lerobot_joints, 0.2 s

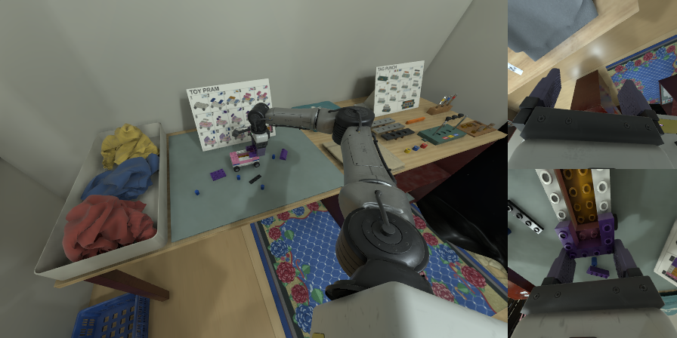R joints 80 90 -88 88 -90 82 -41, 393 -651 85, 0 0 -100, 63 -78 0, 62. L joints 2 114 10 116 117 -89 28, 366 445 307, 0 0 -100, 0 -100 0, 94. Torso joints 231. Head -69 47. Camera 189 -75 600, 25 -63 -73, -93 -36 0
{"right_j1.pos": 79.6, "right_j2.pos": 89.9, "right_j3.pos": -87.9, "right_j4.pos": 87.9, "right_j5.pos": -89.6, "right_j6.pos": 81.7, "right_j7.pos": -40.9, "right_grip.pos": 66, "left_j1.pos": 2.1, "left_j2.pos": 114.2, "left_j3.pos": 9.9, "left_j4.pos": 116.4, "left_j5.pos": 116.9, "left_j6.pos": -89.5, "left_j7.pos": 27.9, "left_grip.pos": 100, "t1.pos": 231.1, "pan.pos": -68.6, "tilt.pos": 47.1}

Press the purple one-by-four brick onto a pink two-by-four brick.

{"right_j1.pos": 79.2, "right_j2.pos": 89.7, "right_j3.pos": -88.3, "right_j4.pos": 88.0, "right_j5.pos": -90.2, "right_j6.pos": 81.3, "right_j7.pos": -40.5, "right_grip.pos": 57, "left_j1.pos": 2.2, "left_j2.pos": 114.2, "left_j3.pos": 9.9, "left_j4.pos": 116.3, "left_j5.pos": 116.9, "left_j6.pos": -89.6, "left_j7.pos": 27.9, "left_grip.pos": 100, "t1.pos": 230.7, "pan.pos": -68.6, "tilt.pos": 47.1}
